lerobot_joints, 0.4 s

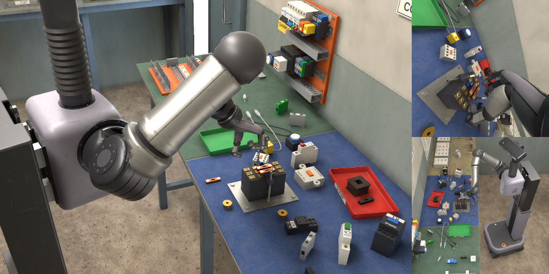R joints 134 14 43 120 80 67 -73, 451 -58 126, -6 -27 -96, 97 -23 0, 32, tips 13 9 91, 13 70 92, 6 37 62, -8 34 55. Torso joints 801. Base. Camera -148 -757 792, 46 70 -55, 83 -55 0
{"j1.pos": 134.0, "j2.pos": 13.8, "j3.pos": 43.2, "j4.pos": 120.2, "j5.pos": 80.1, "j6.pos": 67.1, "j7.pos": -73.4, "grip.pos": 40, "thumb_x.pos": 12.6, "thumb_y.pos": 8.5, "thumb_z.pos": 91.5, "index_x.pos": 13.1, "index_y.pos": 70.2, "index_z.pos": 92.1, "middle_x.pos": 5.6, "middle_y.pos": 36.7, "middle_z.pos": 62.2, "ring_x.pos": -8.3, "ring_y.pos": 33.9, "ring_z.pos": 55.3, "t1.pos": 801.4, "forward.pos": 0.0, "left.pos": 0.0, "turn_left.pos": 0.0}

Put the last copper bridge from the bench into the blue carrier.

{"j1.pos": 127.2, "j2.pos": 6.6, "j3.pos": 46.9, "j4.pos": 123.6, "j5.pos": 72.5, "j6.pos": 65.2, "j7.pos": -50.9, "grip.pos": 40, "thumb_x.pos": 12.5, "thumb_y.pos": 9.0, "thumb_z.pos": 91.5, "index_x.pos": 13.1, "index_y.pos": 70.2, "index_z.pos": 92.2, "middle_x.pos": 5.6, "middle_y.pos": 36.7, "middle_z.pos": 62.3, "ring_x.pos": -8.4, "ring_y.pos": 34.0, "ring_z.pos": 54.5, "t1.pos": 801.4, "forward.pos": 0.0, "left.pos": 0.1, "turn_left.pos": 0.0}
